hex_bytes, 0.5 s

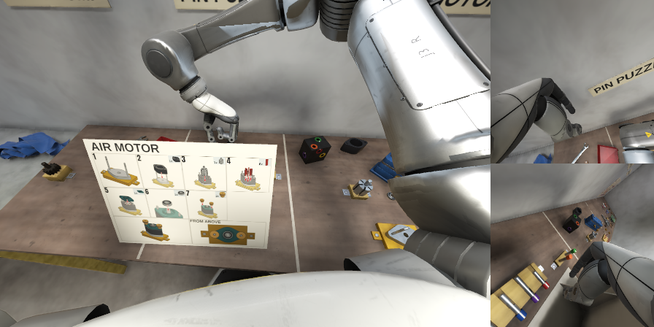R -69 346 345, -10 96 -25, 99 13 8, 12, tips 15 30 134, 16 71 135, 7 47 80, -11 44 71. L -221 -58 470, 0 100 0, 15 0 -99, 13, tips 15 -30 134, 16 -71 135, 7 -47 80, -11 -44 71. Base. Head -9 52. Camera 1366, 0 79 61, 100 0 0

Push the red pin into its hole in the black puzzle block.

79685B9526F28E59F5E29800800800800800800800800800800800800800800800800800800DFC800800800800800800800800800800800800800800800800800
